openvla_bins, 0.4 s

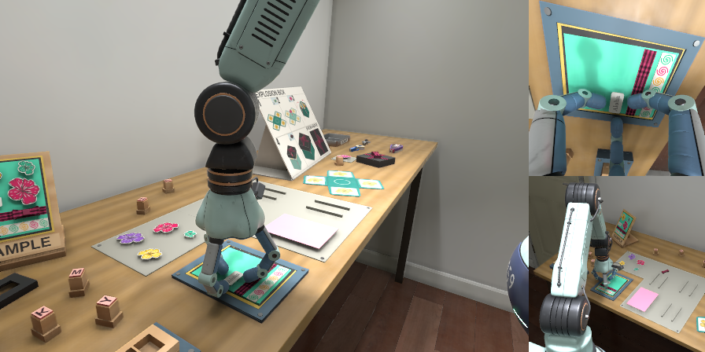R -49 157 482, -2 95 31, 60 26 -76, 34, tips 0 -25 133, 21 12 133, -22 12 133. Base. Camera 308, 2 -95 -31

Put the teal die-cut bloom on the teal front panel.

128 120 126 128 128 128 64 128 128 128 128 128 128 128 128 128 128 128 128
